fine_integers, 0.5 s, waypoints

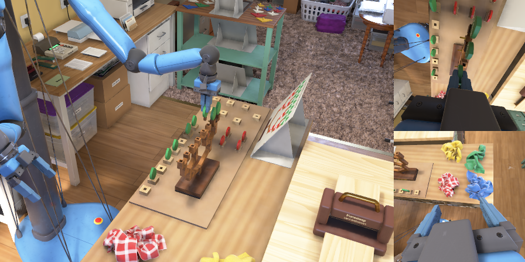R 389 -428 344, 61 16 -78, 26 -97 0, 94. L 640 227 301, 1 -7 -100, 100 0 1, 9. Base. Camera 1135 -1088 1204, -30 75 -59, 92 39 3
38894,-42789,34433,-28586,-3751,-10107,9400,63953,22708,30143,21793,21821,-724,907,0,0,0

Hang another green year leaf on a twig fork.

38915,-42765,34437,-28589,-3753,-10105,9400,65525,22834,27976,21879,21694,-945,7,-2,-3,-2
